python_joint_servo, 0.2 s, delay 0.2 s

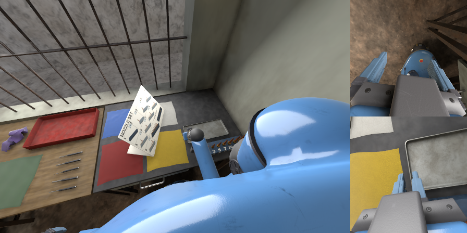R joints 8 -21 127 -2 -79 3, 403 -265 913, 46 -9 -88, -18 -98 0, 19. L joints 73 0 108 0 -108 -28, 180 550 883, 0 0 -100, 71 -71 0, 94. Torso joints 745. Base. Head -25 54. Camera 97 -30 1661, 53 -24 -81, -41 -91 0
right.servo_j([0.134, -0.359, 2.217, -0.028, -1.371, 0.050])
right.gripper.move(0.019)
left.servo_j([1.280, -0.005, 1.881, -0.003, -1.879, -0.496])
left.gripper.move(0.094)
torso.move(0.745)
base.move(0.000, 0.000, 0.000)
head.move(-0.428, 0.947)

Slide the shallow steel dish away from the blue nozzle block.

right.servo_j([0.133, -0.370, 2.182, -0.029, -1.325, 0.052])
left.servo_j([1.281, -0.004, 1.879, -0.002, -1.878, -0.497])
